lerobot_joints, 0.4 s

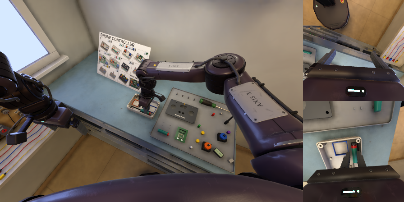R joints 87 5 -112 63 -69 15 90, 520 -13 37, -12 6 -99, -85 51 14, 20. L joints 150 68 -139 137 -82 19 137, 338 280 232, 0 0 -100, 24 97 0, 110. Torso joints 764. Base. Head -5 53. Camera 130 -4 646, 60 -6 -80, -9 -100 0
{"right_j1.pos": 87.2, "right_j2.pos": 5.1, "right_j3.pos": -112.5, "right_j4.pos": 62.8, "right_j5.pos": -68.6, "right_j6.pos": 15.4, "right_j7.pos": 90.3, "right_grip.pos": 19, "left_j1.pos": 149.6, "left_j2.pos": 67.5, "left_j3.pos": -138.7, "left_j4.pos": 136.5, "left_j5.pos": -81.6, "left_j6.pos": 19.3, "left_j7.pos": 137.3, "left_grip.pos": 100, "t1.pos": 763.7, "forward.pos": 0.0, "left.pos": 0.0, "turn_left.pos": 0.0, "pan.pos": -5.2, "tilt.pos": 52.9}

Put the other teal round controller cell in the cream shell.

{"right_j1.pos": 88.0, "right_j2.pos": 5.4, "right_j3.pos": -112.0, "right_j4.pos": 63.3, "right_j5.pos": -69.3, "right_j6.pos": 15.7, "right_j7.pos": 90.4, "right_grip.pos": 19, "left_j1.pos": 149.6, "left_j2.pos": 67.6, "left_j3.pos": -138.7, "left_j4.pos": 136.5, "left_j5.pos": -81.6, "left_j6.pos": 19.3, "left_j7.pos": 137.2, "left_grip.pos": 100, "t1.pos": 763.7, "forward.pos": 0.0, "left.pos": 0.0, "turn_left.pos": 0.0, "pan.pos": -5.2, "tilt.pos": 52.9}
